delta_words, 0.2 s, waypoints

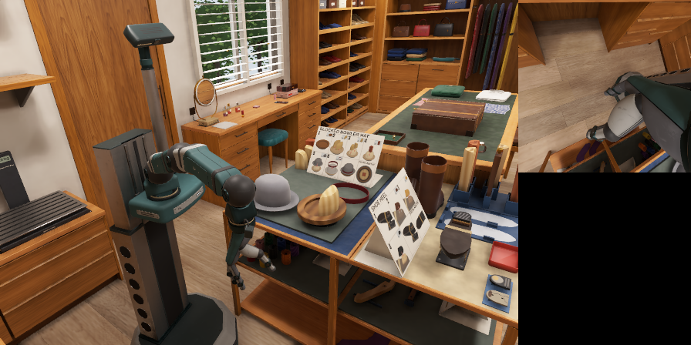R -37 599 676, 60 80 -7, -79 60 9, 90, tips 15 8 125, 22 106 124, 4 120 123. Base. Camera 1698, -3 42 91, 100 6 0

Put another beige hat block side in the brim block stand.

R away 2 ccw 1 open 1t500499500i500499500m500499500 B383496542
